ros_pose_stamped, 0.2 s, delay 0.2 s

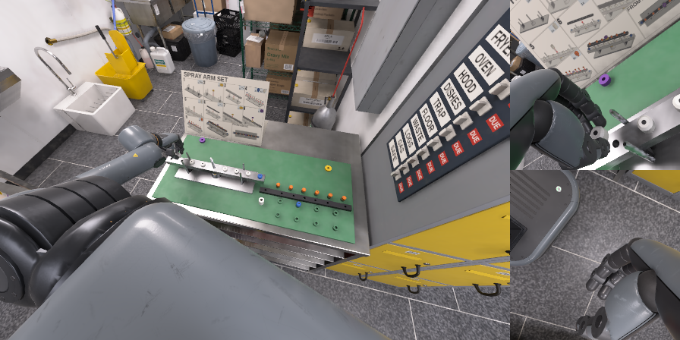R 13 -337 702, -78 0 -62, 62 1 -78, 32, tips 17 23 124, 26 71 125, 6 71 124, -15 71 121. L 353 550 1009, -1 1 -100, -94 -35 0, 11, tips 17 -32 123, 25 -61 125, 6 -60 124, -14 -43 56. Base. Head 31 57. Camera 110 36 1620, 46 27 -84, 51 -86 0
right_pose: {position: {x: 0.0134, y: -0.3375, z: 0.7018}, orientation: {x: -0.635, y: -0.640, z: 0.305, w: 0.307}}
right_gripper: {position: 0.0316}
right_thumb: {thumb_x: 0.0170, thumb_y: 0.0227, thumb_z: 0.1239}
right_index: {index_x: 0.0257, index_y: 0.0709, index_z: 0.1247}
right_middle: {middle_x: 0.0056, middle_y: 0.0707, middle_z: 0.1242}
right_ring: {ring_x: -0.0147, ring_y: 0.0711, ring_z: 0.1212}
left_pose: {position: {x: 0.3528, y: 0.5500, z: 1.0088}, orientation: {x: -0.823, y: 0.568, z: 0.004, w: 0.001}}
left_gripper: {position: 0.0115}
left_thumb: {thumb_x: 0.0167, thumb_y: -0.0323, thumb_z: 0.1231}
left_index: {index_x: 0.0248, index_y: -0.0609, index_z: 0.1249}
left_middle: {middle_x: 0.0056, middle_y: -0.0597, middle_z: 0.1235}
left_ring: {ring_x: -0.0135, ring_y: -0.0426, ring_z: 0.0562}
base: {forward: 0.0000, left: 0.0000, turn_left: 0.000}
head: {pan: 0.533, tilt: 1.001}

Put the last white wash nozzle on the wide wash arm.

right_pose: {position: {x: 0.0134, y: -0.3376, z: 0.7017}, orientation: {x: -0.635, y: -0.640, z: 0.305, w: 0.307}}
right_gripper: {position: 0.0311}
right_index: {index_x: 0.0257, index_y: 0.0707, index_z: 0.1239}
right_middle: {middle_x: 0.0056, middle_y: 0.0700, middle_z: 0.1247}
right_ring: {ring_x: -0.0150, ring_y: 0.0710, ring_z: 0.1213}
left_pose: {position: {x: 0.3528, y: 0.5507, z: 0.9963}, orientation: {x: -0.824, y: 0.566, z: 0.004, w: 0.001}}
left_gripper: {position: 0.0000}
left_thumb: {thumb_x: 0.0186, thumb_y: -0.0454, thumb_z: 0.1190}
left_index: {index_x: 0.0238, index_y: -0.0521, index_z: 0.1222}
left_middle: {middle_x: 0.0056, middle_y: -0.0558, middle_z: 0.1218}
left_ring: {ring_x: -0.0134, ring_y: -0.0422, ring_z: 0.0563}
